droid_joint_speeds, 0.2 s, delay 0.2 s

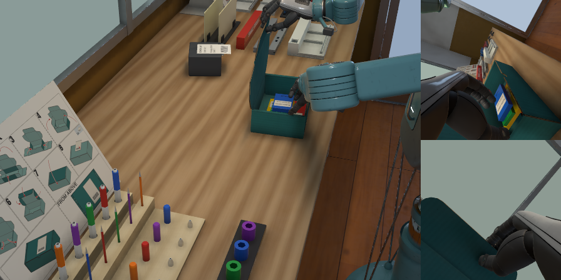R joints 87 44 -94 127 -4 -81 93, 555 -131 268, 70 3 -71, 71 3 70, 1, tips 15 36 124, 22 52 124, 4 52 124. L joints 91 31 -115 113 17 -24 38, 442 -20 95, 44 -19 -88, -4 97 -23, 47, tips 15 -15 124, 21 -78 126, 4 -78 126. Torso joints 348. Base. Camera 274 1372 879, 24 -80 -55, -96 -29 1

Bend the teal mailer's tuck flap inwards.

[-0.07, 0.02, -0.04, 0.07, -0.21, -0.06, 0.06, 1.00, 0.000, 0.000, 0.000, 0.000, 0.000, 0.000, 0.000, 0.000, 0.000, 0.00, 0.00, 0.00, 0.00, 0.00, 0.00, 0.00, 0.50, 0.000, 0.000, 0.000, 0.000, 0.000, 0.000, 0.000, 0.000, 0.000, 0.000, 0.000, 0.000, 0.00]
